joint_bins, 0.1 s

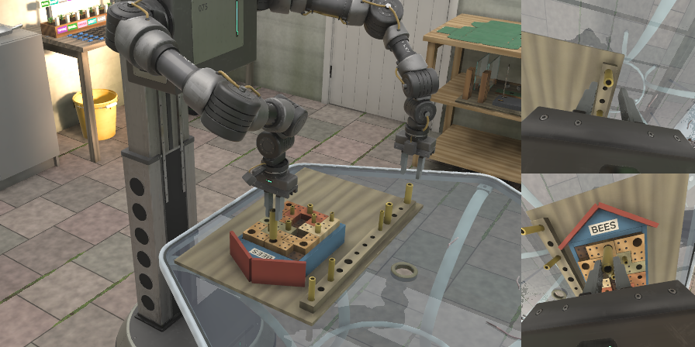R joints 77 16 -112 109 -70 -20 93, 398 -120 894, 0 0 -100, -100 2 0, 20. L joints 81 32 -125 68 -50 7 40, 570 368 859, 0 0 -100, 100 -2 0, 39. Torso joints 872. Base. Camera 1184 -1312 1772, -50 72 -47, 82 57 1

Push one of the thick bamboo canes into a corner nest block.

128 128 128 128 128 128 128 0 127 127 128 126 129 128 128 90 128 128 128 128
